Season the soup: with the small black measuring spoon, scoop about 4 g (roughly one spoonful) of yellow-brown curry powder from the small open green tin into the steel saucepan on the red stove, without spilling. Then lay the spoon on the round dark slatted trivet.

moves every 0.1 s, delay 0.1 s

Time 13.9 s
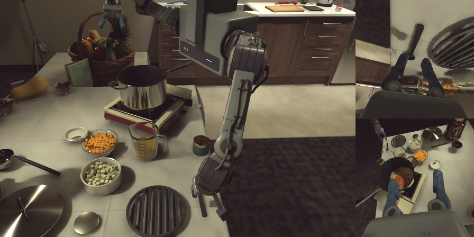C535 R440571512503559419401491490072e465565601 L525652372494591542401500486028e548561396

hold
hold
hold
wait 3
L501508503
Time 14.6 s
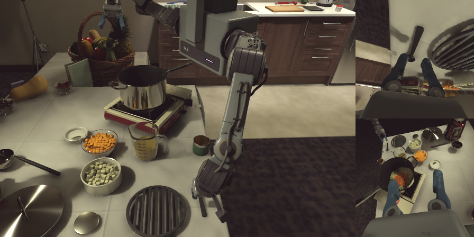C535 R440571512503559419401491490072e465565601 L525653372494591542401500486028e548561396

L502516505501500500500
L502525506
L502528505
L501526503
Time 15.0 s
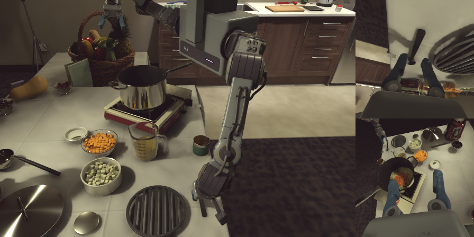C535 R440571512503559419401491490072e465565601 L526659373495590542401500486028e548566395

L500521502
L500517501
L500513500
L500509500
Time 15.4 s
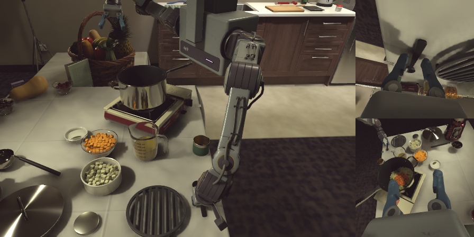C535 R440571512503559419401491490072e465565601 L526665374495590543401500486028e547571395

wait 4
L500503500
L500502500499500500490
L500502500499500500490
L500502500499500500490
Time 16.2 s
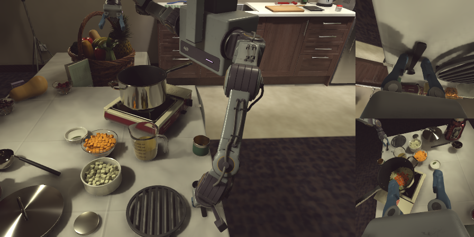C535 R440571512503559419401492490072e465565601 L526665374494590543401500487028e547571395

hold
L500502500500500500490
L500501501500500500482
hold
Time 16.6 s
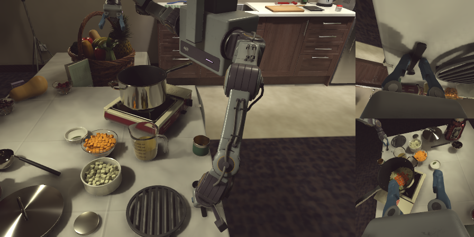C535 R440571512503559419401491490072e465565601 L526665374494591542401500486018e547572395

hold
hold
hold
hold
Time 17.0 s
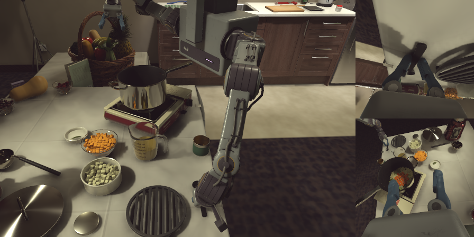C535 R440571512503559419401491490072e465565601 L526665374494591542401500486012e547571395

hold
hold
hold
L499493500
